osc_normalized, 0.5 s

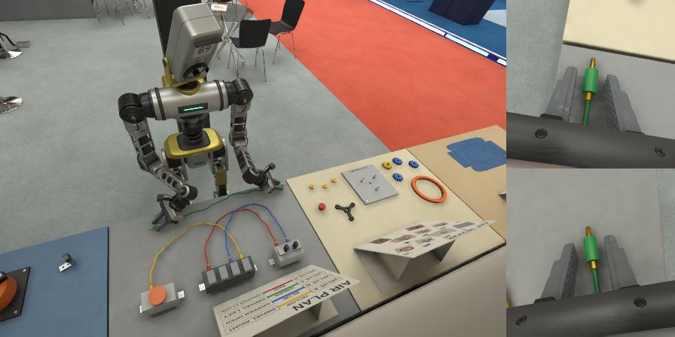R 338 -256 15, 16 -77 -62, -98 -20 0, 30. L 316 353 15, 6 79 -61, 100 -8 0, 30. Base. Camera 937 -125 1001, -59 30 -75, 37 92 8

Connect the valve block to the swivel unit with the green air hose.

[0.000, 0.000, 0.000, 0.000, 0.000, 0.000, 0.55, 0.000, 0.000, -0.003, 0.002, 0.000, 0.006, 0.55, 0.000, 0.000, 0.000]
